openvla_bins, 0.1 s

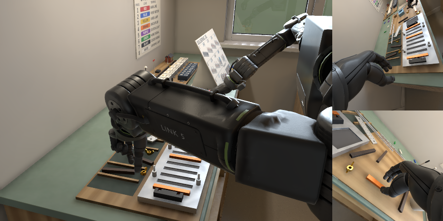R 195 1 1147, 0 91 41, -97 -10 22, 20, tips 12 24 104, 20 55 105, 5 56 105, -8 34 55, -18 33 50. L -61 106 585, 0 92 40, 29 38 -88, 19, tips 13 -24 104, 20 -55 105, 6 -55 105, -8 -33 55, -18 -33 50. Base. Camera 514, 0 -91 -41

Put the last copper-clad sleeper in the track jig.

128 128 128 128 128 128 63 128 128 128 128 128 128 128 128 128 128 128 128 128 128 128 128 128 128 128 128 128 58 128 128 128 128 128 128 128 128 128 128 128 128 128 128 128 128 128 128
